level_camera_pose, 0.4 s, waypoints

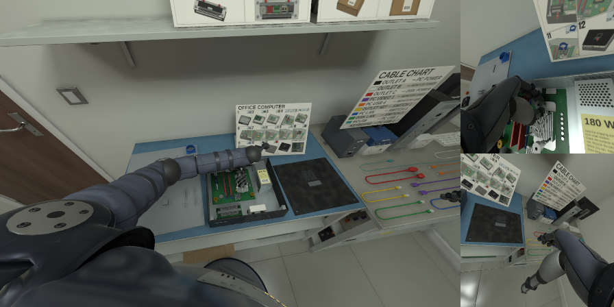R 513 353 107, 0 100 0, 37 0 93, 96, tips 15 -12 123, 21 106 124, 4 106 125, -13 107 122, -28 104 102. L 50 661 441, 11 99 -13, 62 -17 -76, 10, tips 16 -34 123, 23 -58 124, 6 -59 124, -9 -40 63, -21 -40 56. Base. Camera 727, 0 76 65, 100 0 0
R628588277500600500537500593096t500500500i500500500m500500500r500500500l500500500 L513665360511599487562483424010t500500500i500500500m500500500r500500500l500500500 B500500500

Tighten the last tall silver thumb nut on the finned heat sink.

L513665361496600491474490404000t502473488i498512495m500512494r500500496l500499497
